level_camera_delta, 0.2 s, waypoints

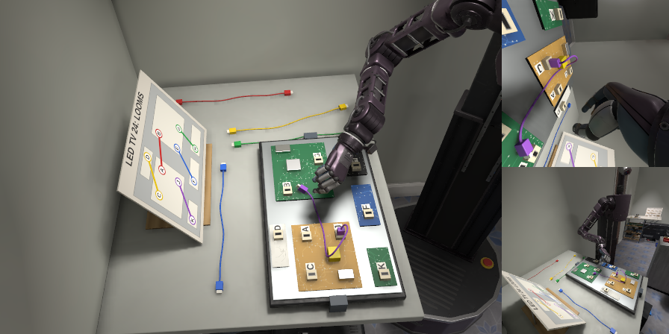R 110 889 651, -73 68 -4, -7 -14 -99, 14, tips 13 21 104, 13 57 105, 6 36 63, -8 34 56, -18 33 50. Base. Camera 1040, -5 78 63, 100 6 0

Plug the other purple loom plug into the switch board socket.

R490511520508521505499t500500500i499500500m500500499r500500500l500500500 B500500500
